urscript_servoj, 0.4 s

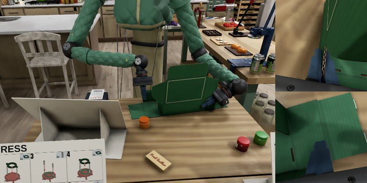R joints 43 12 -89 105 15 -76 62, 544 241 836, 43 28 -86, 53 -85 0, 0. L joints -16 20 36 96 88 -92 -84, 476 561 826, 46 -76 -46, -84 -54 6, 3. Torso joints 872. Base. Camera 1483 616 1449, -80 -35 -49, -40 92 -2
servoj([0.7425, 0.2133, -1.5617, 1.8243, 0.2700, -1.3287, 1.0817]) # right
rq_move(255) # right
servoj([-0.2871, 0.3413, 0.6289, 1.6761, 1.5366, -1.5979, -1.4661]) # left
rq_move(249) # left
set_torso([0.872])
set_base([0.000, 0.000, 0.0000])

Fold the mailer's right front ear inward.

servoj([0.6744, 0.3378, -1.6122, 1.9476, 0.1183, -1.2914, 1.1422]) # right
servoj([-0.2862, 0.3432, 0.6277, 1.6721, 1.5348, -1.5979, -1.4736]) # left
rq_move(255) # left
set_base([0.000, 0.000, -0.0003])
